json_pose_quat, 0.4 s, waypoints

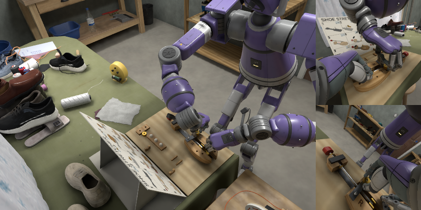R 439 -43 801, -3 -1 -100, -99 -11 3, 17, tips 15 27 124, 25 59 126, 6 60 125, -10 41 66. L 458 34 802, -11 -48 -87, -88 45 -14, 0, tips 15 -42 124, 22 -51 126, 4 -49 125, -11 -47 119. Base. Camera 1008 325 1595, -50 -53 -68, -67 74 -8
{"right": {"position": [0.439, -0.043, 0.801], "rotation": [0.013, 0.744, -0.668, -0.008], "gripper": 0.017, "thumb": [0.015, 0.027, 0.124], "index": [0.025, 0.059, 0.126], "middle": [0.006, 0.060, 0.125], "ring": [-0.010, 0.041, 0.066]}, "left": {"position": [0.458, 0.034, 0.802], "rotation": [0.174, 0.489, -0.834, 0.186], "gripper": 0.000, "thumb": [0.015, -0.042, 0.124], "index": [0.022, -0.051, 0.126], "middle": [0.004, -0.049, 0.125], "ring": [-0.011, -0.047, 0.119]}, "base": [0.000, 0.000, 0.000]}

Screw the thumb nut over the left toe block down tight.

{"right": {"position": [0.441, -0.043, 0.801], "rotation": [0.002, 0.358, -0.933, -0.014], "gripper": 0.000, "thumb": [0.016, 0.042, 0.120], "index": [0.022, 0.051, 0.123], "middle": [0.006, 0.054, 0.123], "ring": [-0.010, 0.041, 0.063]}, "left": {"position": [0.456, 0.035, 0.794], "rotation": [0.180, 0.491, -0.833, 0.182], "thumb": [0.015, -0.045, 0.123], "index": [0.021, -0.048, 0.125], "middle": [0.004, -0.050, 0.124], "ring": [-0.012, -0.052, 0.122]}}
